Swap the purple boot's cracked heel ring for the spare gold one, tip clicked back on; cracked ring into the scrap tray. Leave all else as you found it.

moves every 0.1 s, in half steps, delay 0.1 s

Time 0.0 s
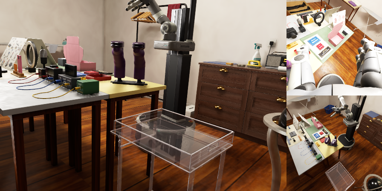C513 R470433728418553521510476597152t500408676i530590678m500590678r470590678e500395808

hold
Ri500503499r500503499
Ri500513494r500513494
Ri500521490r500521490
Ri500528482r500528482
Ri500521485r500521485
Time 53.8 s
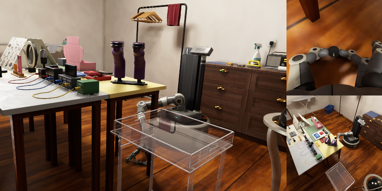C513 R508749673486570430401487507029t500471657i530616663m500524660r470615665e507664812

R502506513518502496500i500504497r500504497
R500506512526504494500i500504497r500504497e487430449
R500504512529504493500r500504497e490422435
R500504509531502494500e496432436
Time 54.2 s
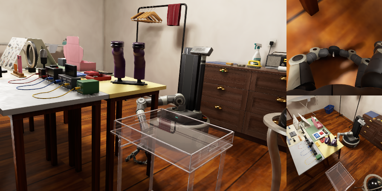C513 R508750676487582444401490507029t500471657i530621660m500524660r470621661e504650803

R501502510531502494500e502442435
R501502510531502494500i500503497r500501499
R500500509531502494500r500501499
R501500510529502493500i500502498
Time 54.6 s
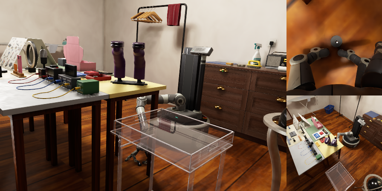C513 R508751679490593464401492507022t500474657i530623658m500520658r470622659e505640790

R502500508526502494500i500500501r500502498
R501500510523502496500i500499501r500502498
R501500510513500498500i500500501r500502498
R500500509i500502498r500503497
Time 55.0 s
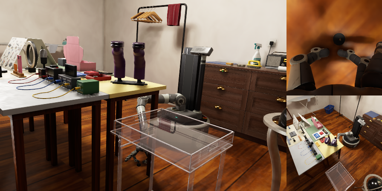C513 R508751681493597478400495507022t500474656i530623658m500520658r470624658e507636783

R499500506r500502498
hold
hold
hold
R500494500500496500500
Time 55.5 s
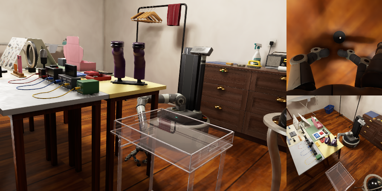C513 R508751682494598479400495507022t500474656i530626656m500520658r470626655e507636783

R500488500500490500500
R498484499502486501500
R498482499503484499500
R499480497504480500500
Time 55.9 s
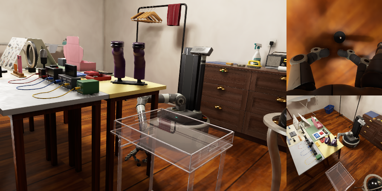C513 R508749682495598479400494500022t500474656i530626656m500520658r470626655e507634784

R499478497504476500500
R500474496506472501500
R497472496511470501500e507482483
R498474495512468502500e509484475
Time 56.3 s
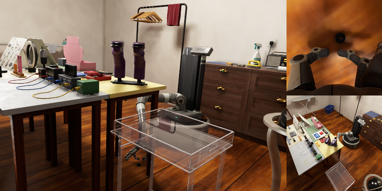C513 R508744682498598482402494482022t500474656i530626656m500519658r470626655e508631782

R498476495513466505500e512480470
R499476493515466506500e515480465
R499480493514468508500
R501484494516468509500
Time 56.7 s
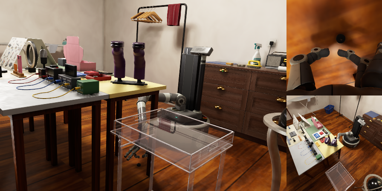C513 R508738681498600491410494457022t500474656i530626656m500519658r470626655e510627776

R498486495517468511500
R501490494517470511500
R499492493516470513500
R502494492515470515500
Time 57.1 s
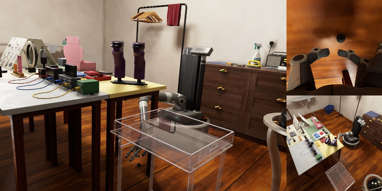C513 R508735680491600501423494436022t500474656i530626656m500519658r470626655e515622767

R502496492515472518500
R501498494514472519500
R501500494514472519500e527492460
R502500492515474522500
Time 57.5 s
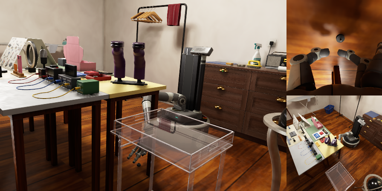C513 R508735678476596510443494418022t500474656i530626656m500519658r470626655e522618756

R502504492514476524500
R502506492513476526500
R503508495511476526500
R504508493510478528500
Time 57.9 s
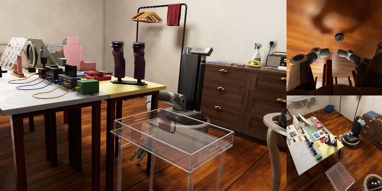C513 R507735677459590513458494409022t500474656i530626656m500519658r470626655e528616749

R502508492511480529500
R504510493509482530500
R503510495507486529500
R502510497506492522500e529518468
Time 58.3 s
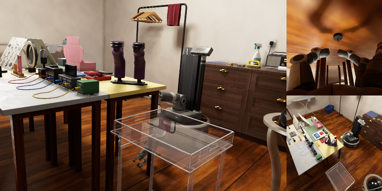C513 R507737675439578511474493404022t500474656i530626656m500519658r470626655e537616740

R500506496505496516500
R499502497
hold
hold
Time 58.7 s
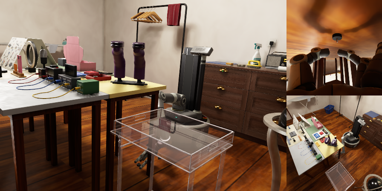C513 R507738674429570511479494402022t500474656i530626656m500519658r470626655e542619734

hold
Rt500502505m500496501
hold
Rt500501505
Rt500499504m500499502
Rt500499503m500501502
Rm500501502
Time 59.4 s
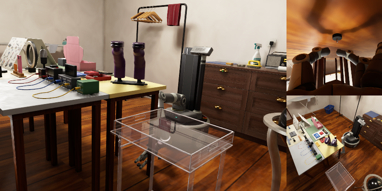C513 R507738674429570511479494402020t500474664i530626656m500517662r470626655e542619734

Rt500499502m500502502
Rm500502502
Rm500502502
Rt500500501m500502502
Rm500502502
Rm500502502
Rm500502502
R499502497m500502502
Rm500502502
R500504496m500502502
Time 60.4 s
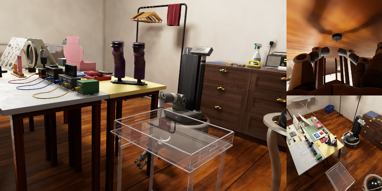C513 R507738674429570511479494402024t500474665i530626656m500521666r470626655e542619734

R500504496499498502500m500502502
R500506496m500502502
R498504495m500502502
R498504495m500502502
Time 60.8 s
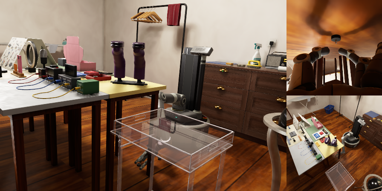C513 R507740673429569510480493402027t500474665i530626656m500524668r470626655e543620733

R498504495m500502502
R498504495m500502502
R500502496m500502502
R499502497m500502502
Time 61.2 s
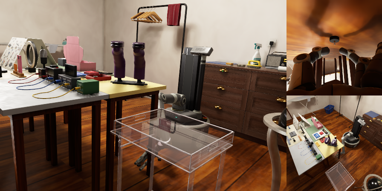C513 R507740672429569510480493402029t500474666i530626656m500526671r470626655e543621733

R499502497t500499501m500502502
Rt500497503m500502502
Rt500496505m500502502
R500500500t500495505m500502502
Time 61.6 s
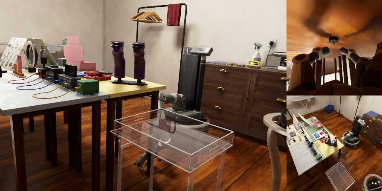C513 R507741671429569510480493402040t500468672i530626656m500531675r470626655e544622732

Rt500495505m500503502
Rt500494504m500503502
R500502500t500494504m500503502
R500506500m500503501
R500510500m500503501
R500512500501500498500m500503501
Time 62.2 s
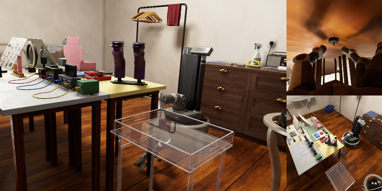C513 R507742671429569510480493402048t500462676i530626656m500534677r470626655e544623732

R499512502
R499512502502500497500
R500514500m500501501
R500514500501502498500
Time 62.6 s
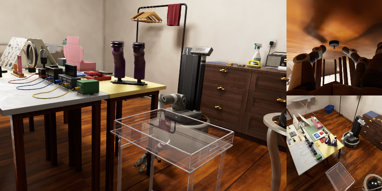C513 R507745672430571511480495402051t500462676i530626656m500536678r470626655e543625732

R500512500
R500508500501500498500
R500506500
R500508500t500499499
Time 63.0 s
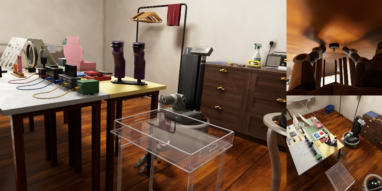C513 R507746672431571512479496402052t500462676i530626656m500537678r470626655e544627731

hold
R502508501
R502508501t500499500
Rt500499501
R502506501t500499502
R502500501
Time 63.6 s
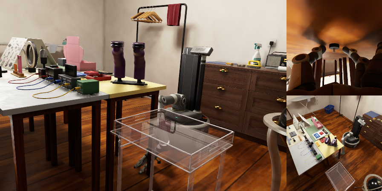C513 R507747672431571512479497402052t500461675i530626656m500537678r470626655e544627731

R502494501498500499500t500499503
R500490500t500498502
R498488499498500499500t500499501
R500490500t500500499
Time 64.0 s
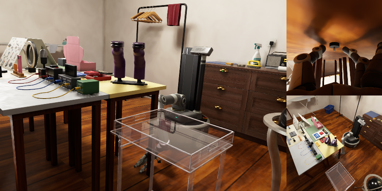C513 R507745672431571512479496402054t500460678i530626656m500537678r470626655e543625732

R500494500t500501498
hold
hold
Rt500510500m500494500
Rt500509501
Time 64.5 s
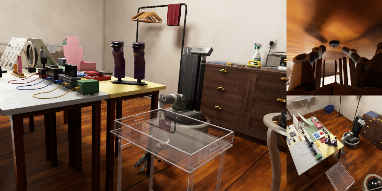C513 R507744672431572512479496402053t500461676i530626656m500537678r470626655e543624732

Rm500494500
Rt500509500m500494500
Rt500510499m500494500
Rt500510499m500494500
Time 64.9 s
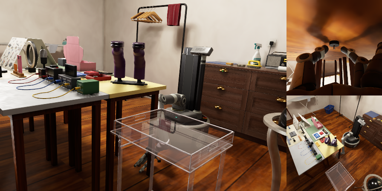C513 R507744672431572512479496402037t500470677i530626656m500530678r470626655e543625732

Rt500510498m500494499
Rt500510498m500493499
Rt500510498m500493499
Rt500510498m500494499
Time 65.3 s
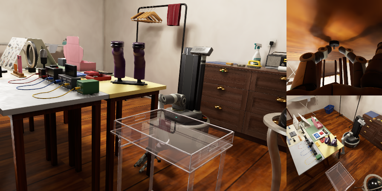C513 R507744672431572512479496402016t500482675i530626656m500522678r470626655e543625732

Rt500509498m500494499
Rt500507499m500494499
Rt500505499m500494499
Rt500505499m500494499
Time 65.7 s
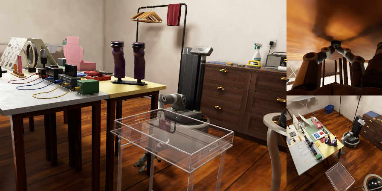C513 R507744672431572512479496402002t500491673i530626656m500516677r470626655e543625732

Rt500506498m500493498
Rt500507498
Rt500507498
hold
R500500500
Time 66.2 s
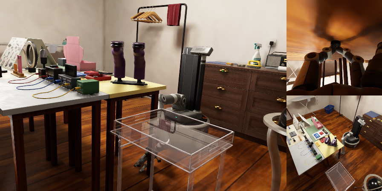C513 R507744672431572512479496402000t500494674i530626656m500516677r470626655e543624732

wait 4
R500496500
R500492500
R500486500
R499482502e493490508
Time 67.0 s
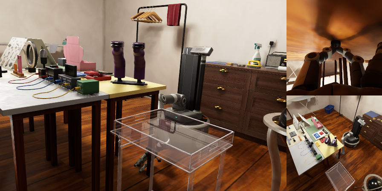C513 R507743672431572512479496402000t500494674i530626656m500516677r470626655e543623732

R502480505
R503480511
R502486508
hold
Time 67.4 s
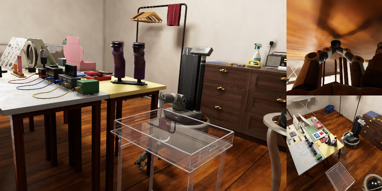C513 R507739673431572512479496402000t500494674i530626656m500516677r470626655e542620734

hold
hold
hold
Re517488489
Re538476477
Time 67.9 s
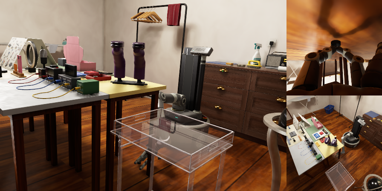C513 R507739673431572512479496402000t500494674i530626656m500516677r470626655e542620734

Re543474476
R501498498e545476477
Re547478478
Re548480479
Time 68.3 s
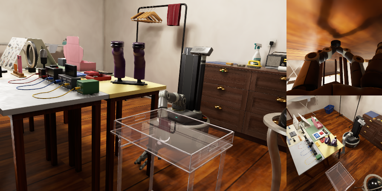C513 R507739673431571512479496402000t500494674i530626656m500516677r470626655e551615729

Re548484479
Re551486478
Re550488480
Re549492481
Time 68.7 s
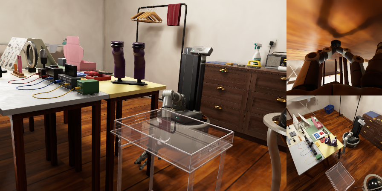C513 R507739673431571512479496402000t500494674i530626656m500516677r470626655e565610724

Re551494482
Re551498482
Re550500484
Re550504484
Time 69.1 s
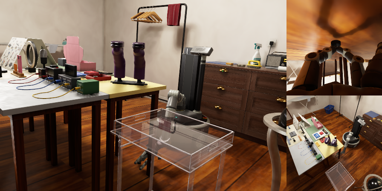C513 R507739673431571512479496402000t500494674i530626656m500516677r470626655e573610721

R500498504499502497500e543500489
R501496514498504492500e515484502
R499494522495508484500e477468517
R497494526491512475500
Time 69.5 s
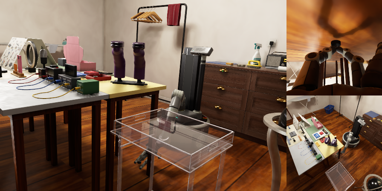C513 R508738675434575512477496403000t500494674i530626656m500516677r470626655e581609719

R497494526490514469500
R494492524488516468500
R493492521486516467500
R492492518484516466500
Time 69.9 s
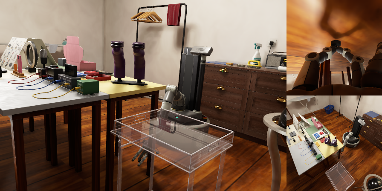C513 R507737681457589511464494407000t500494674i530626656m500516677r470626655e563598729

R494492515483514468500
R494494515483516468500
R493494512482516467500
R491496513481516469500
